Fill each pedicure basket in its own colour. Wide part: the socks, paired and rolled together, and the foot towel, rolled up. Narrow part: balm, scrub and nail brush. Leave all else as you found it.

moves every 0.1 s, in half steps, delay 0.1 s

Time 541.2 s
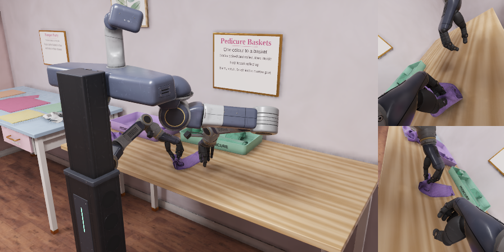C519 R512665609500600500484500599028t515525625i521568625m504569625r487569621l472571609e559589522 L480674644517598496402517495004t515463625i521445626m505445625r487452621l473450609e404655589

L513486502500492513500
L511488503500492513500
L511488503498490513500
L511490503498490513500
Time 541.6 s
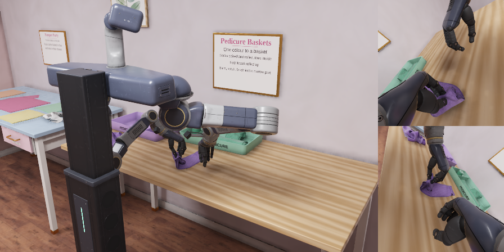C519 R512665609500600500484500599028t515525625i521568625m504569625r487569621l472571609e560589522 L483671645508600497401508488004t515463625i521445626m505445625r487453621l473450609e408654593

L510494505499488511500
L510496505499488509500
L510498505497488509500
L510500505497488509500
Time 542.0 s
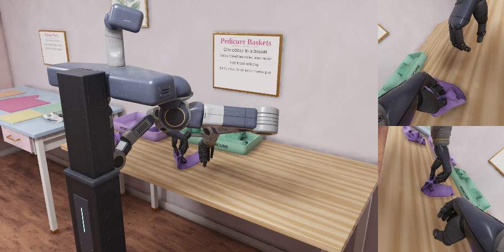C519 R512665609500600500484500599028t515525625i521568625m504569625r487569621l472571609e560589522 L485670646500600496402499480004t514463625i521445626m505445625r487453621l473450609e412654596

L508500504499488509500
L508498504499488509500
L510498505497488509500
L510498505497488509500
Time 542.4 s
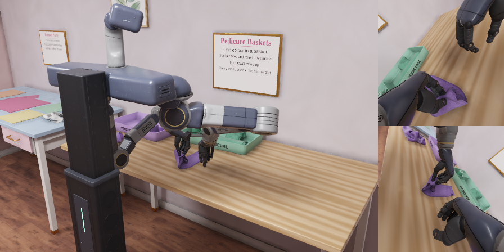C519 R512665609500600500484500599028t515525625i521568625m504569625r487569621l472571609e559589522 L487670647493600493405491471003t514463625i521445626m505445625r487453621l473450609e415653599

L508500506497488509500
L508500506497488509500
L509500503497488511500
L510500505499488509500
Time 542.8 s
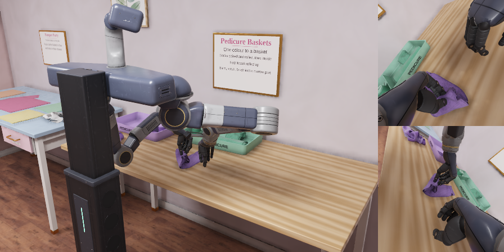C519 R512665609500600500484500599028t515525625i521568625m504569625r487569621l472571609e559589522 L489670648487599489409483463003t514463625i521445626m505445625r487453621l473450609e419651603

L508500506497488509500
L508502506495488510500
L509500510496488508500
L507502510496488508500
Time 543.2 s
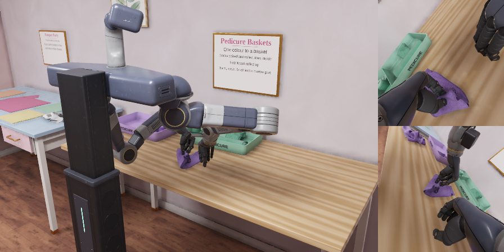C519 R512665609500600500484500599028t515525625i521568625m504569625r487569621l472571609e559589522 L491670649480597485414475455003t514463625i521445626m505445625r487453621l473450609e424649605

L507504508494488508500
L509502508494488508500
L509502508494488508500
L507502508496488508500
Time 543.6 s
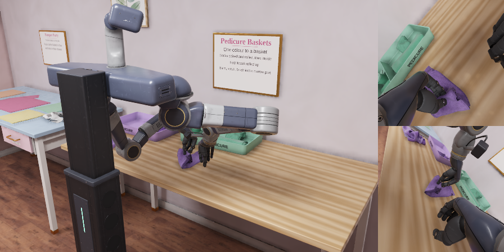C519 R512665609500600500484500599028t515525625i521568625m504569625r487569621l472571609e559589522 L493671651476595479420468449003t514463625i521445626m505445625r487453621l473450609e428647608

L507502508496488508500
L509502510494488508500
L509504510494486508500
L507506510496486508500
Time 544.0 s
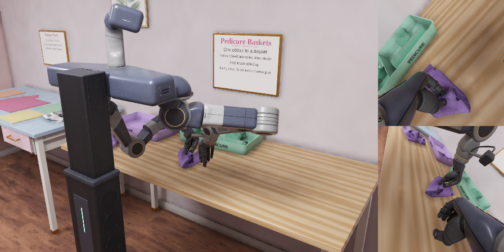C519 R512665609500600500484500599028t515525625i521568625m504569625r487569621l472571609e559589522 L495672653472592473427461443003t513463625i521445626m505445625r487453621l473450609e432644611

L507508510496488508500
L510512512494488506500
L510514512494488506500
L507512510495490506500
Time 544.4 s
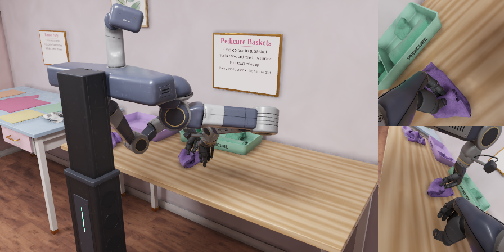C519 R512665609500600500484500599028t515525625i521568625m504569625r487569621l472571609e559589522 L497673655470590467434456439003t513463625i521445626m505445625r487453621l473450609e436641614

L507510508497490503500
L504508505497492503500
L501506504
L501502502498498501500
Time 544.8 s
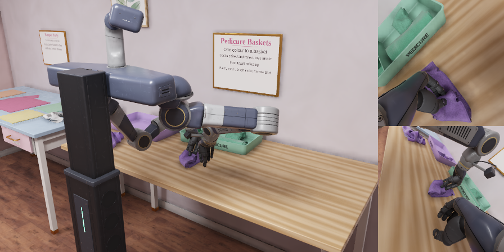C519 R512665609500600500484500599028t515525625i521568625m504569625r487569621l472571609e559589522 L500676657469587461442450436003t513463625i521445626m505445625r487453621l473450609e439638616

hold
hold
L498500501t505475490
Lt504482493i500509496m500503498r500497500l499496501
Lt503497498i500498499m499495500r500492500l499490501
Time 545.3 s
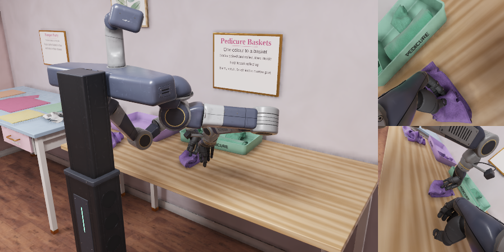C519 R512665609500600500484500599028t515525625i521568625m504569625r487569621l472571609e559589522 L500677658469586460443449436003t513463625i521445626m505445625r487453621l473450609e440638616

L498500501502500499500t502507499i500488500m499491500r499481502l499487501
L499500503t502510500i499489499m500491500r500484501l500486500
Lt501511500i500491499m500493500r500490500l501492499
Lt500505500i500497499m500497500r501497499l501495499
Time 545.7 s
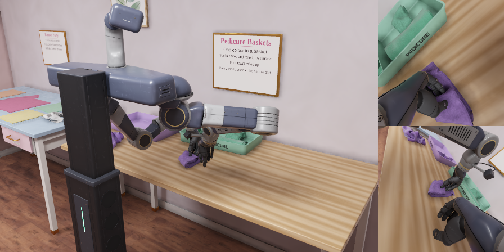C519 R512665609500600500484500599028t515525625i521568625m504569625r487569621l472571609e559589522 L500677658469587460442450435019t515470624i521435625m504436625r487435622l472435610e440638616

Lt500501500i501500500m500499500
Li500501500m500501500
hold
Lt500499500
Lt500498500r500503500l500503500
L503494503501500497500t500494499i500502500m500501500r500505500l500505500
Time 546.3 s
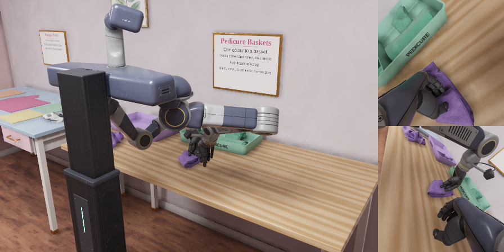C519 R512665609500600500484500599028t515525625i521568625m504569625r487569621l472571609e559589522 L500677658469587461442450435023t515472624i521434625m504434625r488434622l473432609e440638617

L509488510t501491498i500504499m500502499
L511480513505500494500
L511474513510502491500t500504501i500499501m500499500r500496500l500496500
L505474509513504488500i500497501
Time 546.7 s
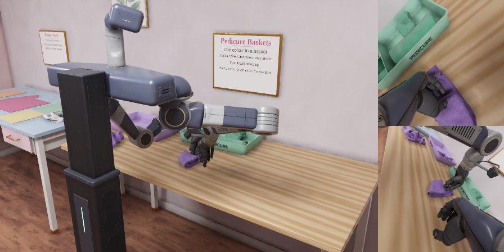C519 R512665609500600500484500599028t515525625i521568625m504569625r487569621l472571609e559589522 L503674661472589463441454434012t516464623i521438624m504436624r488439621l473437609e441636617

L499478503513504488500
L496480499513504488500
L495480497513506488500
L493480498513506488500
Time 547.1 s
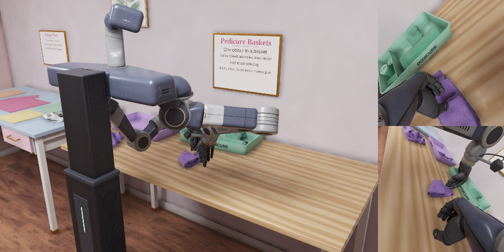C519 R512665609500600500484500599028t515525625i521568625m504569625r487569621l472571609e559589522 L503670662479594473435466432022t515471624i521435625m504434625r488434622l473432609e438639615

L493482498513504488500
L491488492513504488500
L486492488512506486500
L483496486512506486500
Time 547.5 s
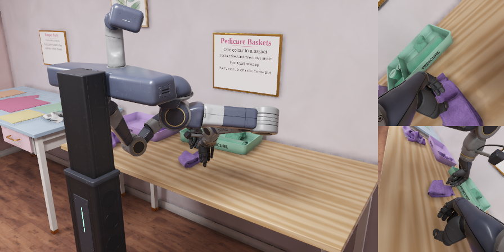C519 R512665609499600500484500599028t515525625i521568625m504569625r487569621l472571609e559589522 L502667661488598483430479432022t515471624i521435625m504434625r488434622l473432609e433643612

L483498486510506486500
L484498484510506486500
L482498485510504486500
L482498485510504486500
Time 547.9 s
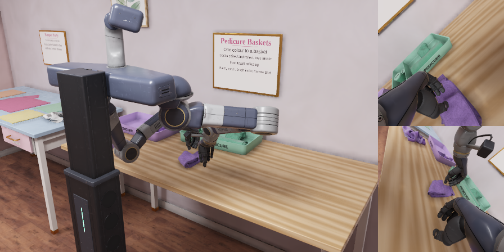C519 R512665609499600500484500599028t515525625i521568625m504569625r487569621l472571609e559589522 L499666658498600492425493434022t515471624i521435625m504434625r488434622l473432609e426648606

L482496485510506486500
L482496485512506486500
L483498486512506486500
L485500486510506486500
